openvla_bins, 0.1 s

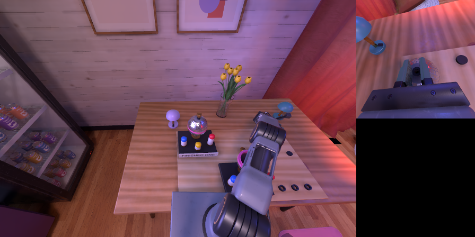R 665 60 870, 86 32 39, 5 72 -69, 20. Base. Camera 776, 0 -68 -73

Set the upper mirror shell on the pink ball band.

120 125 115 129 129 129 25 128 128 128
